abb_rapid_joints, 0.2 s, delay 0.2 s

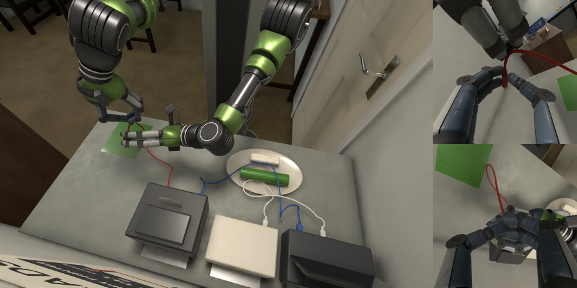R joints -23 2 106 -28 -96 -112, 466 -83 221, -9 16 -98, -63 75 18, 0, tips 0 -4 129, 12 2 131, -12 3 131. L joints -12 3 66 73 -71 -56, 502 -77 194, 49 -87 9, -59 -41 -70, 5, tips 0 12 146, 12 -9 147, -12 -10 147. Torso joints 815. Base. Camera 701 259 635, -51 -21 -83, -39 92 0
T_ROB_R: MoveAbsJ [-23.3,2.3,105.7,-27.8,-96.0,-111.8], vmax, fine, tool0;
T_ROB_R: g_MoveTo 0.0;
T_ROB_R: Set_thumb [0.0,-4.5,128.9];
T_ROB_R: Set_index [11.5,1.8,131.0];
T_ROB_R: Set_middle [-11.5,2.6,131.1];
T_ROB_L: MoveAbsJ [-12.2,2.5,66.1,72.5,-71.1,-56.2], vmax, fine, tool0;
T_ROB_L: g_MoveTo 4.8;
T_ROB_L: Set_thumb [0.0,12.2,145.7];
T_ROB_L: Set_index [11.5,-9.3,146.9];
T_ROB_L: Set_middle [-11.5,-10.2,147.3];
Set_torso [815.5];
Set_base [0.0,0.0,0.0];

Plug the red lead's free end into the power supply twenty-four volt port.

T_ROB_R: g_MoveTo 11.9;
T_ROB_R: Set_thumb [0.0,-16.7,128.8];
T_ROB_R: Set_index [11.5,12.7,129.6];
T_ROB_R: Set_middle [-11.5,16.1,129.9];
T_ROB_L: g_MoveTo 0.0;
T_ROB_L: Set_thumb [0.0,3.0,142.3];
T_ROB_L: Set_index [11.5,-2.6,144.1];
T_ROB_L: Set_middle [-11.5,-2.0,144.3];
Set_base [0.1,0.0,0.0];
